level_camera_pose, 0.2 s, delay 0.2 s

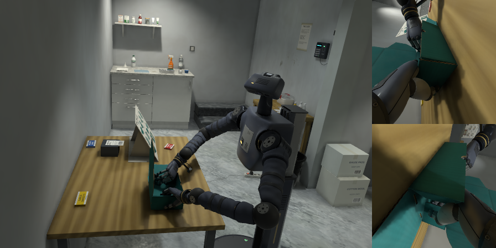R -89 827 1350, -84 52 -12, 15 3 -99, 0, tips 15 39 123, 21 53 126, 4 50 124, -12 48 120, -28 48 109. L -33 836 1147, -65 76 1, 20 19 -96, 4, tips 15 -41 123, 22 -59 123, 5 -62 124, -13 -65 122, -27 -68 110. Base. Camera 861, 3 34 94, 100 -8 0
R478707587416552488515503401000t500500500i500500500m500500500r500500500l500500500 L492709537435576501520519404004t500500500i500500500m500500500r500500500l500500500 B500500500

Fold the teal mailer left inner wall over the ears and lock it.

R477708587415551488516502401000t501528486i498481491m500495497r501498500 L492715537430571500518518403010t500504499i501496500m500496500r500496500l500496500
